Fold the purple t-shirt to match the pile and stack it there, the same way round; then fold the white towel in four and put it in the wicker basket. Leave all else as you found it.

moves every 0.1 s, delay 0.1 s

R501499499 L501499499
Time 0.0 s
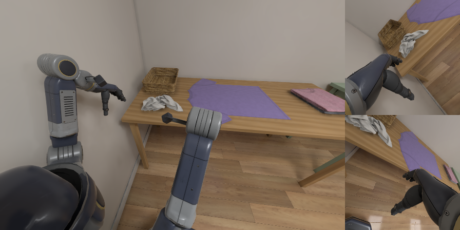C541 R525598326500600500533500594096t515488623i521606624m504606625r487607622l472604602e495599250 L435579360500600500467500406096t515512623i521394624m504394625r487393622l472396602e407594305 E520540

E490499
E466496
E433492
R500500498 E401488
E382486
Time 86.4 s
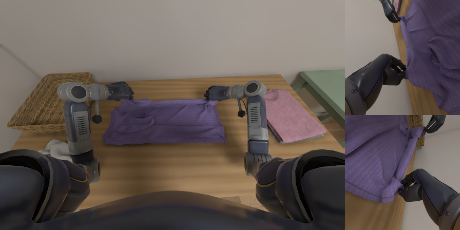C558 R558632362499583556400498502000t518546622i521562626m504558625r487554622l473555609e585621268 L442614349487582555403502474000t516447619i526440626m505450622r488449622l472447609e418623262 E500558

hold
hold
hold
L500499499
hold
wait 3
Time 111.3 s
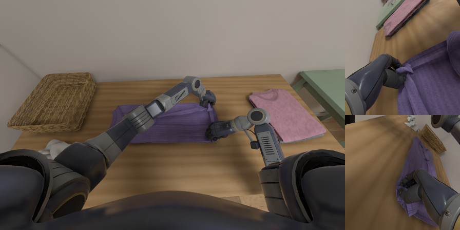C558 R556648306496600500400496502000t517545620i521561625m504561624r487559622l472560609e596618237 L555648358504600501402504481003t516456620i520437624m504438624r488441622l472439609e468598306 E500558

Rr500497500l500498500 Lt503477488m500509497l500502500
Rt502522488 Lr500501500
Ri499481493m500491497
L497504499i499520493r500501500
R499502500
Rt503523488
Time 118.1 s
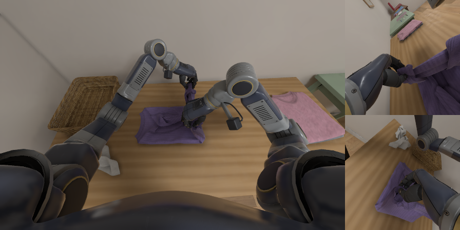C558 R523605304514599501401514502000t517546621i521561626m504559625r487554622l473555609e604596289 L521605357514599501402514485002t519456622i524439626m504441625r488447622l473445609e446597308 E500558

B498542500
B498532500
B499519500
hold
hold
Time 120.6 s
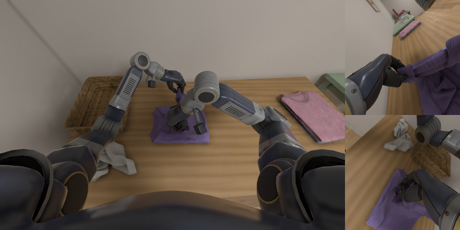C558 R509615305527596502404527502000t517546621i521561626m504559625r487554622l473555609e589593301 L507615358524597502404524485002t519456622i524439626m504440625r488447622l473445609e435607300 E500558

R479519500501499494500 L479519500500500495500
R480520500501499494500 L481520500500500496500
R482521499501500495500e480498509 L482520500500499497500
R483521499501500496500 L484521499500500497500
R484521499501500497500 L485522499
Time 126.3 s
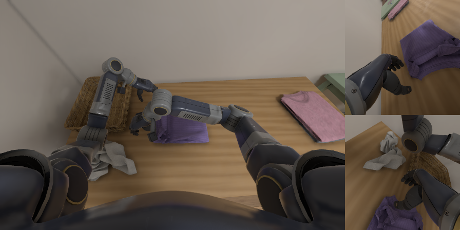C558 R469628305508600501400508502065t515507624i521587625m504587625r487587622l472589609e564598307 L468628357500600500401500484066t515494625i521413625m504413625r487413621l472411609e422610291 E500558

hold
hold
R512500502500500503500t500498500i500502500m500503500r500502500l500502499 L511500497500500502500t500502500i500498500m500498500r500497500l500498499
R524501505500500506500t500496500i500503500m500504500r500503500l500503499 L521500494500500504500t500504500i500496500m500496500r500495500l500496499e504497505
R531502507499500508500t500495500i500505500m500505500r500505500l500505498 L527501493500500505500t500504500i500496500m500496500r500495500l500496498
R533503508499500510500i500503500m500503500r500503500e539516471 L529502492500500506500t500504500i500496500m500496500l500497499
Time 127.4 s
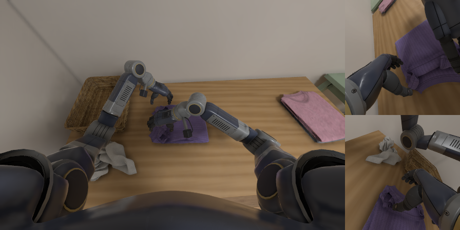C558 R488631311484599500401484502083t514498624i521596625m504596625r487596622l472597606e588612284 L485631353485599499402485484084t515503625i521404625m504404625r487403622l472405607e429609295 E500558

R509520503l501499501 L508519495
R506523502l501499501 L506522495
R504525501l500501500 L504524496
R503525501 L502523496
R502521500e500503493 L501520496
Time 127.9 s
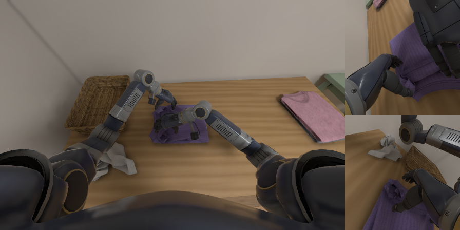C558 R493642313479598499402479502089t514495624i521599625m504599625r487599622l473598606e590617273 L490642350483598498403483484088t515505625i521401625m503402625r487401622l472403606e431613292 E500558

R501512499 L500511498
L500503499
hold
hold
R494499499 L495499499
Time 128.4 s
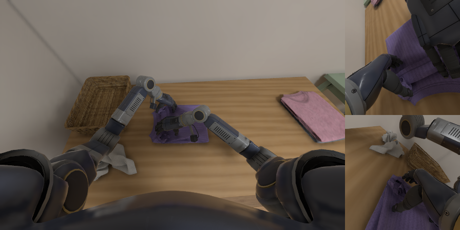C558 R494649313479598498402480502089t514495624i521599625m504599625r487599622l472599605e590618270 L490648350483598498403483484088t515505625i521401625m503402625r487401622l472403606e432615289 E500558

R489500498 L489499499
R486500498 L486499498
R486500498 L486500498
R486500498 L486500498
R487499498 L486499498
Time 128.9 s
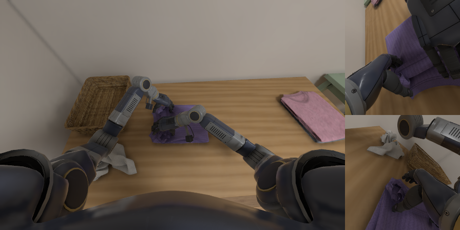C558 R488649313480598498402480502089t514495624i521599625m504599625r487599622l472599605e587618273 L485648349483599499403483484088t515505625i521401625m503402625r487401622l472403606e430616287 E500558

R487499498 L487499498
R487499498 L488499498
R492500499 L493500498
R498500499 L497500499
hold
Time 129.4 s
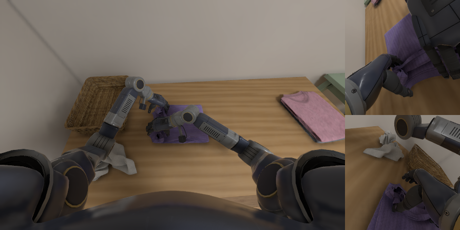C558 R482649312480598498402480502089t514495624i521599625m504599625r487599622l472599605e583618277 L479648349483599499403483484088t515505625i521401625m503402625r487401622l472403606e428617285 E500558

hold
hold
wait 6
R500499499 L500499499
R498495499 L499496499
R496491499 L498492499501500500500
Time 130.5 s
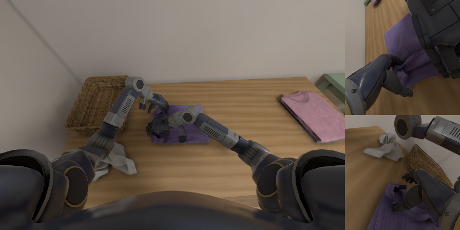C558 R482649312480598499402480502089t514495624i521599625m504599625r487599622l472599605e583618277 L479648349483598499403483484088t515505625i521401625m503402625r487401622l472403606e428617285 E500558

R495490499 L495490499501500499500
R493491498500500498500 L493490498500500498500
R491492498501500497500 L491492498500500497500
R490493499501500496500 L490493499501500496500
R489494499500500496500 L490494499500500496500
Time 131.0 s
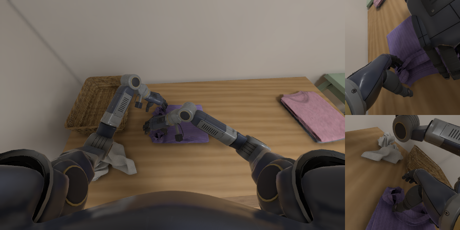C558 R479644312482598499402482501089t514495624i521599625m504599625r487599622l472599605e581616282 L476643349485599499402486484088t515505625i521401625m503402625r487401622l472403606e426617285 E500558

R489496498500500497500 L488496498500500497500e492499497
R488498498500500497500 L487499498500500497500
R486500498501500497500 L486501498500500497500
R485503498501500497500 L486503498500500497500
R486505498501500497500 L486505498500500497500
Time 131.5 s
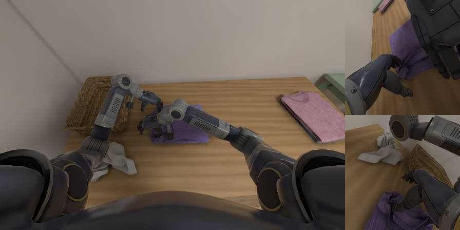C558 R472642312489599499401489501089t514495624i521599625m504599625r487599622l472599605e575613291 L469642348492600500402492484088t515505625i521401625m503402625r487401622l472403606e423617281 E500558

R487507498501500497500 L487507498500500497500
R487508498500500497500 L488508498501500496500
R488508498500500497500e487494510 L487508498501500496500
R488508498501500497500 L487508498500500497500
R487507498501500497500 L487507498500500497500
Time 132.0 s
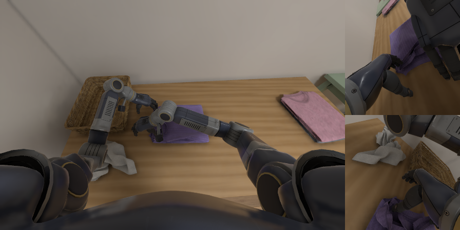C558 R465647311495600500400495501089t514495624i521599625m504599625r487599622l472599605e567611296 L462646348499600501401499484088t515505625i521401625m503402625r487401622l472403606e422620276 E500558

R486506498500500497500 L487506498500500497500
R486505498500500497500 L486505498500500497500
R487504498501500497500 L486503498500500497500
R492501498 L492501499
L498500499
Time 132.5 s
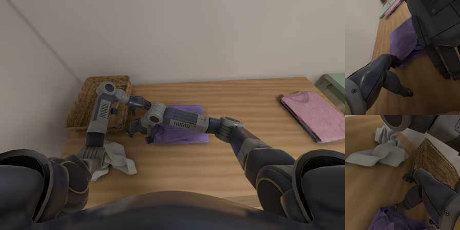C558 R457650310502600500400502501089t514495624i521599625m504599625r487599622l472599605e559608300 L455650347505600500401505484088t515505625i521401625m503402625r487401622l472403606e421621273 E500558

R501499499
hold
hold
hold
R502493499500502500500 L501494499501499500500
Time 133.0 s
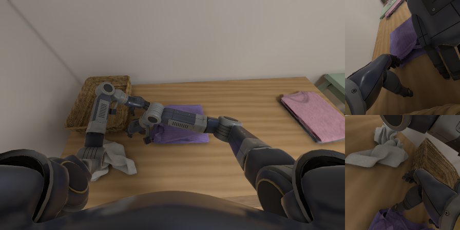C558 R457650310502600501400502501089t514495624i521599625m504599625r487599622l472599605e558608300 L454650347506600500401506484088t515505625i521401625m503402625r487401622l472403606e421621273 E500558

R503487499500503501500 L502489500500498501500
R504483500500504501500 L502485500500497501500
R505481500500505501500 L503484500500497501500
R506481500500506501500 L503484500500497501500
R508481500499507501500e506496503 L503483500500497501500
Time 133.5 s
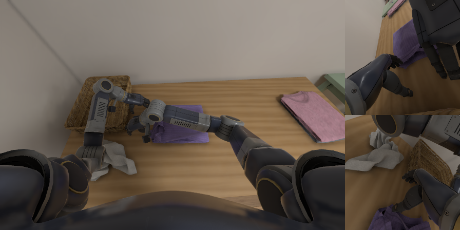C558 R458642311501600500400501509089t514495624i521599625m504599625r487599622l472599605e559607301 L455644348504600501402504480088t515505625i521401625m503402625r487401622l472403606e420620274 E500558

R511482500499510500500 L503483500500496501500
R513483500500513500500 L504484500500495501500
R518483499500515500500 L504485501499495500500
R523483500500517500500 L504485501500494500500
R528484500500518500500 L505485501500493501500
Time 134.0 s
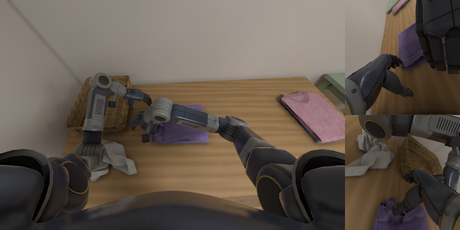C558 R466633311500600500405500531089t514495624i521599625m504599625r487599622l472599605e564607300 L456635349503600500404503471088t515505625i521401625m503402625r487401622l472403606e420619276 E500558

R533485500500518499500 L505486501500493501500
R538486500500518499500e520505489 L505487501500494501500
R542487500500518499500e523505487 L506487501500494501500
R545488500500517499500e524507482 L506488501500494501500
R547490500500516499500e524508479 L506490501500494500500
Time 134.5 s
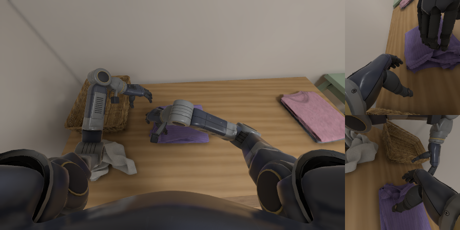C558 R485625312499600500422500562089t514495624i521599625m504599625r487599622l472599605e574611294 L458628350501600501409501459088t515505625i521401625m503402625r487401622l472403606e420618278 E500558

R548491500500516499500e525508476 L506491501500494500500
R548493500500515499500e524507474 L505492501500495501500
R546495500500513499500e523506471 L505493501500495501500
R544496500500512499500e521506470 L505495500500495500500
R541497500500511499500e517505471 L504496500500496500500
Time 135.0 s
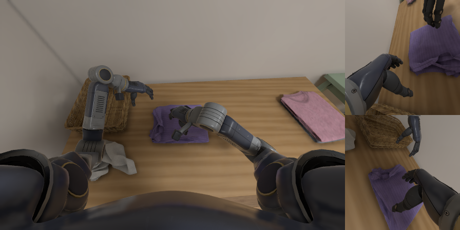C558 R511621313499600500442499582089t514495624i521599625m504599625r487599622l472599605e587616279 L461624351500600501413500450088t515505625i521401625m503402625r487401622l472403606e420617280 E500558

R535499500499509499500e514504474 L503497500500497501500
R520499499 L502498500
R506500499500501499500 L501499500
hold
hold
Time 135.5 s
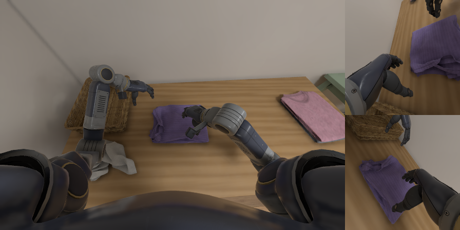C558 R523620313500600500451500587089t514495624i521599625m504599625r487599622l472599605e593617268 L462623351499600500415500447088t515505625i521401625m503402625r487401622l472403606e421617281 E500558

hold
hold
B500500498
B499501491
B498502481
B497503470
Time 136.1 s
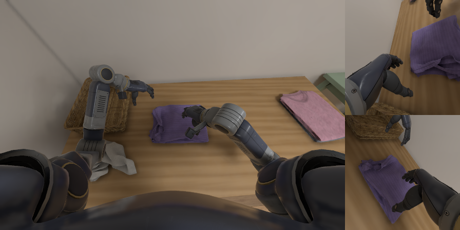C558 R522620313500600500451500587089t514495624i521599625m504599625r487599622l472599605e593617268 L462623351499600500415500447088t515505625i521401625m503402625r487401622l472403606e421617281 E500558

B496504461
B496506452
B495507444
B494507437
B494507432
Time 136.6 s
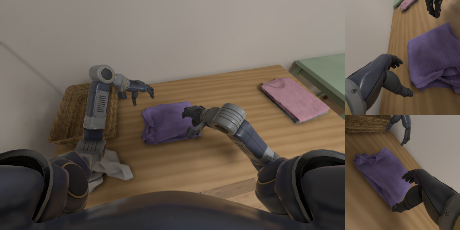C558 R522620313500600500451500587089t514495624i521599625m504599625r487599622l472599605e593617268 L462623351499600500415500447088t515505625i521401625m503402625r487401622l472403606e421617281 E500558

B494508427
B493509423
B493509421
B493509421
B493508422
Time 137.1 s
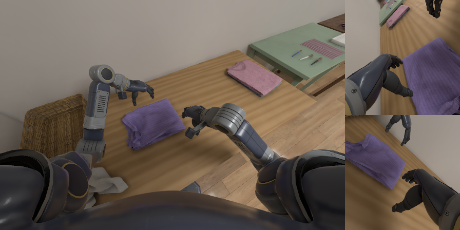C558 R522620313500600500451500587089t514495624i521599625m504599625r487599622l472599605e593617268 L462623351499600500415500447088t515505625i521401625m503402625r487401622l472403606e421617281 E500558

B493508424
B493508427
B494508431
B494507437
B495506445
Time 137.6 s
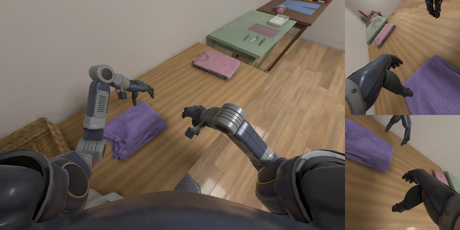C558 R522620313500600500451500587089t514495624i521599625m504599625r487599622l472599605e592617268 L462623351499600500415500447088t515505625i521401625m503402625r487401622l472403606e420617281 E500558

B496505453
B497504461
B497503470
B498502480
B499501491
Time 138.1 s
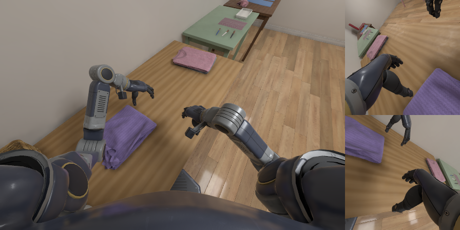C558 R522620313500600500451500587089t514495624i521599625m504599625r487599622l472599605e593617268 L462623351499600500415500447088t515505625i521401625m503402625r487401622l472403606e421617281 E500558

hold
hold
R489500503500503500500t501501500i500499500m500499500r500499500l500499501 L492500501t500499500i500502500r500501500l500499500
R477500506500506500500m501500500r500498500 L484500502500499500500t500494501i500504501m501501500r500502500l499500500
R470501508500508500500t500506501i500497501m500498500l500498501 L479500503t500498501i500502501l500501500
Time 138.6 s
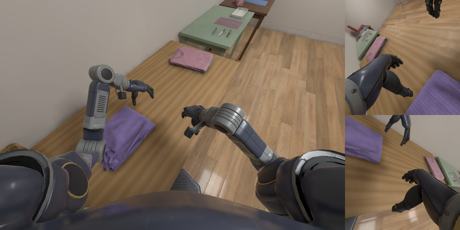C558 R521620314500600500453500588088t515495624i521598625m504599625r487599622l472599605e591617271 L461623352499600500415500447088t515504625i521402625m503402625r487401621l472402606e420617281 E500558

R467502509500509500500t500503500i500497500m500497500r500497500l500498501 L477501503500499500500t500492501i500504501m500503500r500503500l500502501
R466503509501510500500t500505501i500497500m500499500 L477503503500499500500t500501500i500499500m500501500
R465503509501511500500t500511501i500494501m500497500r500497500l500498501e468492531 L476504503500498500500t501492500i500504500m500502500r500503500l500502501
R464504509500511500500t500501500i500499500m500499500e466491529 L476504504t500504499i500500499m500503500l500501500
R464506510500512500500t500507500i500496500m500497500r500497500l500497501e464492524 L475506504500499500500t500502499i500501499m500505500r500504500l500503501
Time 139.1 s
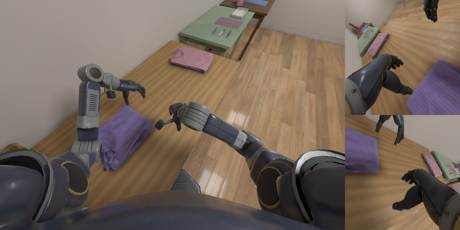C558 R503622319500600500469500595077t515503625i521593626m504596625r487595622l472596607e576615288 L449624354500600500417500445079t515498626i521406626m504404625r487405621l472405607e417616279 E500558

R464508510501513500500t500496499i500501499m500497500l500498501e464493518 L476507504500498500500t500502499i500502500r500503500
R466509510501513501500t500502500i500499500r500496500l500498501e465493514 L478508504t500499499i500504500m500504500r500504500l500503501
R468510509501513501500t501514499i500493500m500494500e466493510 L480509503501499500500t500498500
R471511509500514500500t500501499i500496500r500496500l500497501 L481510503501498500500t500497500i500503500m500504500r500503500l501503501
R475511508500514500500t500498500i500500499m500498500 L484511503500498500500t500496500i500503500
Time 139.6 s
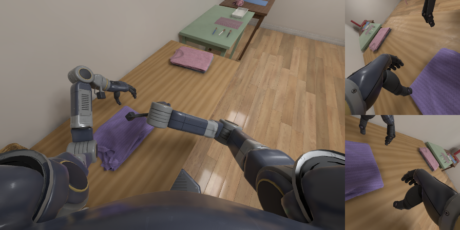C558 R484627325500600500493500600066t515509625i521589626m504591625r487590622l472592608e556610298 L436629356500600500418500443073t515498625i521410626m504410625r487410621l472409608e415615278 E500558

R478512507501513501500t499495500i500499500m500497500r500497500l500498500 L487512502500498500500i500504500m500504500r500503500l500503501
R482513506501513501500i500498500l500498500 L490512502t500497500
R485513505501512500500t500501500i500497500m500497500r500497500l500497500 L493512501500499500500t500496500i500502500m500502500r500503500l500502500
R488514505501509500500t500504500i500497500r500498500 L495513501500499500500t500497500
R490516504500505501500t500501500m500498500r500498500l500498500 L496514501t500491500i500505500m500503500r500502500l500502500
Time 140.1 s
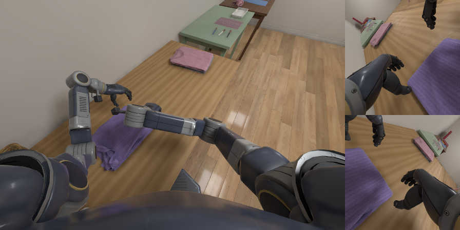C558 R472634329501600500519500598062t515508625i521585625m504586625r487586622l472588609e541608299 L429636358501600500420501440063t515493625i521415626m504415625r487414621l472413609e414616276 E500558

R492518503500503501500t500503500i500497500 L497515500t500498500i500502500m500502500l500501500
R494518502501503500500t501509499i500494500m500496500r500498500l500499500 L498516500t500496500i500502500m500502500r500502500l500501500
R496518502501503500500t500501500i500499500m500499500 L498516500t500501500i500499500l500501500
R496518501501503500500t500505500i500497500m500497500l500499500e497501498 L499515499i500500499l500501500
R498517501t500496500i500502500m499500500e498500499 L500514499i500501500
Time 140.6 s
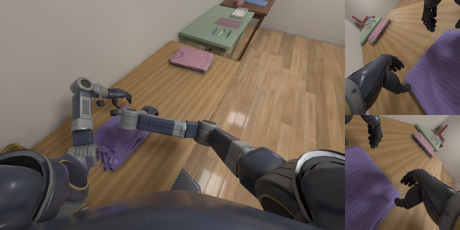C558 R467644331501600500526499596051t515515624i521580625m504582625r488583622l472585609e536609297 L426645359501600500420501440055t515487625i521418626m504417626r487417621l472415609e416617274 E500558

R499514500500502500500t500497500 L500512499
R500508499m500501500 L501506499
hold
Li500499500
hold
hold
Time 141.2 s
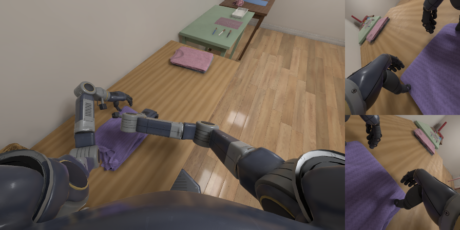C558 R466650332501600501529499596055t515512625i521582625m504582625r488583622l472584609e535609296 L426650359501600500420501440056t515488625i521418626m504418626r487417621l472415609e417619273 E500558

hold
R502499499 L502499500
hold
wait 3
R502503501 L503503499
R503509503 L506508500
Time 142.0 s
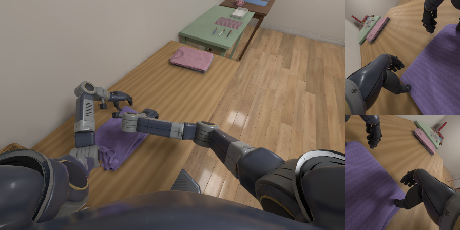C558 R466650332501600501529499596055t515512625i521582625m504582625r488583622l472584609e536609296 L426650359501600500420501440056t515488625i521418626m504418626r487417621l472415609e417618273 E500558

R503514503 L506513500
R501516501 L503512499
R501510499 L501505499
R501501499 L500499499
hold
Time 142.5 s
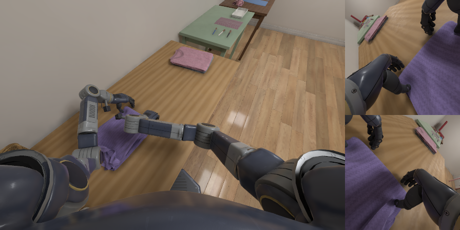C558 R467656333501600500529499596056t515511625i521582625m504582625r488583622l472584609e536611295 L428655359501600500420501440056t515489625i521418626m504418626r487417621l472415609e418620273 E500558

Rt500501500 L501501499
R501502499 L501502499
Lt500500499
R501502499
Rt501502500i500498500m500498500r500498500l500498500 L501501499t500498500i500502500m500502500r500502500l500502500
R501502498t501504500m500499500r500493500l500494500 L500502499t500496500m500501500r500506500l500506500
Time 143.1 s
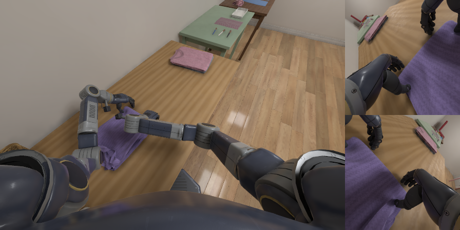C558 R467656333501600500529500596056t514511624i521582625m504582625r488583622l472584609e536611295 L428655359501600500420501440056t515488624i521418626m504418626r487417621l472415609e418620273 E500558

R501503497t501501500i500499500m500499500r500497500l500498500 Lt500499501i500501500m500501500r500502500l500503500
R501503497t501503500i500499500m500499500r500495500l500495500 L499501498t501496500i500502500m500501500r500505500l500504500
R500502497t501513498i500493499m500496499 L499501498t501486498i500507499m500505499l500503500
R500502497t500505500i500495500m500495500 L499501498t500496500i500505500m500505500r500504500
R501502497501500500500t500504500i500495500m500495500r500497500l500498500 L499500498t500496500i500505500m500505500r500503500l500503500
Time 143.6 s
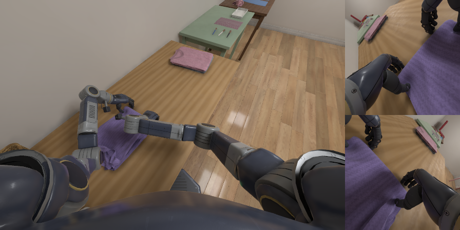C558 R466656333500600500529500596049t515515624i521578625m504580625r488576622l472578609e536611295 L427656359500600500420500440047t515484624i521422625m504421625r487423622l472422609e418620273 E500558

R501502498t501503501i500497501m500496501r500497500l500498500 L500501498t500498501i500504500m500505500r500503500l500503500
R501503498i500495500m500495500r500496500l500496500 L500502498t500493499m500502499r500504500l500504500
R501503497t501504501m500495500r500496500 L499502498t502479495i500511497m500505498r500505500l500504500
R501503497t501505500i500495500m500494500r500496500l500496500 L499502498t503467489i500518496m500509498r500504500l500504500
R501503497t500505500i500496500r500496500l500496500 L499502498t503469488i499517495m500509498r500503500l500504500
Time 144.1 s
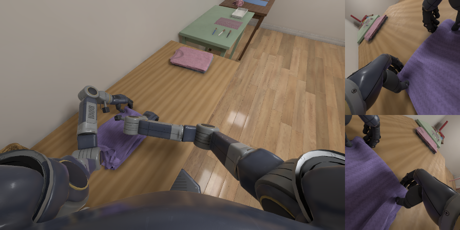C558 R466656332500600501529499596036t515520624i521571625m504571625r488571622l472573609e536611294 L426656359500600500420500440030t515474623i521430625m504428624r487429622l472427609e418620272 E500558

R501503497t501505500i500495500m500496500r500496500l500496500 L499501498t502480492i499514497m500509499r500505500l500505500
R501503497t501505500m500496500r500496500l500496500 L499501498t502484494i499514496m500507499r500505500l500505500
R501503496t501506500i500495500m500496500r500496500l500496500 L499501498t502484493i500515495m500507498r500505500l500505500
Rt501506500m500496500r500496500l501496500 L499502498t502482492i500517495m500508498r500505500l500505500
R501504497t500506500i500495500m500496500r500496500l501496500 L498502498
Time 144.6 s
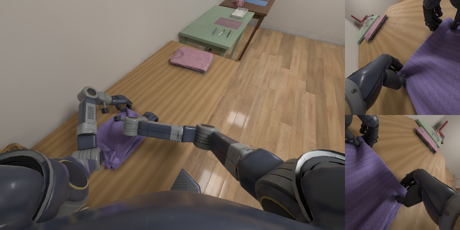C558 R466656331500600501529499596026t515525625i521565626m504565626r488565622l472567609e536611294 L425656358501600501420501440006t516457619i520436624m504436624r487436622l472435609e418620272 E500558

R501504497t500507500i500495500m500496500r500497500l500496500 L498502498t502481491i499518494m500508498r500503500l500503500
R501503496t500507499i500494499m500495499r500496500l500496500 L498503497t502480490i499519493m500509497r500503500
R501504496t501514496i500491497r500493500l500493500 L498503497t502479490i499520493l501502500
R500504497t503527491i499484495m500492497r500493500l500493500 Lm501509497
R500503497t504536484i499480492m500490496 L498503498i500521493
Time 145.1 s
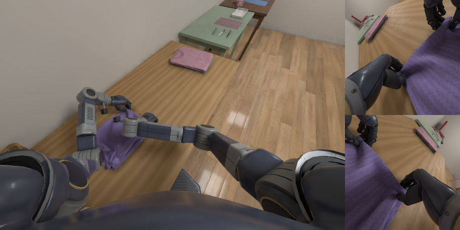C558 R465656330500600501529499596014t515531624i521560626m504559625r488558622l472560609e535612294 L425657357501600501420501440005t517456620i520436625m503438624r487441622l472439609e418620271 E500558

R501503497m500491496 L497503497t502479489m501510497r500502500l500501500
Rt504530485i498480492m501490496r500497499l500499500 Lt502478489
R501503497l500499500 L499502498i499522492l500501500
Rt503530485i497479491m501489495r500496499l500498500 Lm500510496r500502500l500501500
R501504497t503531485i497478491m500488495r500496500l500498500 Lt502477488i498522492l500502500
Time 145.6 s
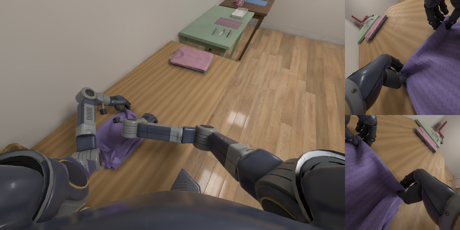C558 R465656329500600501529499596004t516538623i522558626m504557625r487554622l472554609e535612293 L424656357501600501420501440004t517456621i522437626m504438625r487443622l473441609e418621271 E500558

Rt504531484l500498500 Lm500511496
R501504498i498477490r501496499
Rt502533483m501487494r501496499l501498500 Lt502476488r500502499
Li498523492
Rt503532484i498477490r500497499 Li498523491l500501500
